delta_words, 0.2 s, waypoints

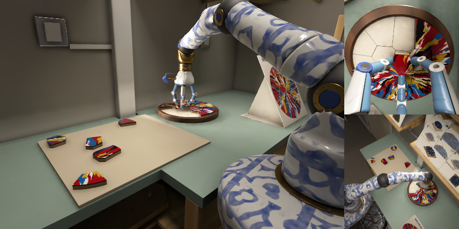R 54 248 889, -3 100 -1, 13 1 99, 45, tips 0 -30 147, 27 15 147, -27 15 146. Base. Camera 294, 0 32 95, 100 -1 0

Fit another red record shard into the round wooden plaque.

R left 1 open 2t500498500i502501500m498501500 B500500500
